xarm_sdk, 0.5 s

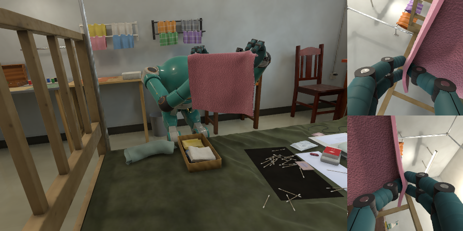R 713 -111 571, 77 -57 29, -26 15 96, 0, tips 0 -8 147, 12 6 147, -12 6 148. L 856 23 571, 70 -69 17, -10 -33 -94, 0, tips 0 7 147, 12 -7 147, -12 -7 147. Base. Camera 1448 -365 597, -93 19 -32, 22 97 -6
right.set_servo_cartesian([712.9, -111.2, 570.9, 72.9, -1.7, 54.1])
right.set_gripper_position(0)
right.move_thumb(0.0, -8.4, 146.8)
right.move_index(11.5, 5.7, 147.3)
right.move_middle(-11.5, 5.9, 148.1)
left.set_servo_cartesian([856.4, 23.4, 571.0, -79.9, -17.8, -137.7])
left.set_gripper_position(0)
left.move_thumb(0.0, 7.0, 146.6)
left.move_index(11.5, -6.6, 147.2)
left.move_middle(-11.5, -6.8, 147.2)
base.move(0.0, 0.0, 0.0)

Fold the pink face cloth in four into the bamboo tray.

right.set_servo_cartesian([738.2, -127.4, 538.6, 85.2, -1.2, 48.4])
right.set_gripper_position(1)
right.move_thumb(0.0, 4.4, 141.2)
right.move_index(11.5, -3.3, 143.2)
right.move_middle(-11.5, -4.3, 143.7)
left.set_servo_cartesian([877.0, 11.3, 536.4, -96.9, -26.9, -134.9])
left.move_thumb(0.0, -5.3, 141.0)
left.move_index(11.5, 2.6, 143.4)
left.move_middle(-11.5, 2.1, 143.2)
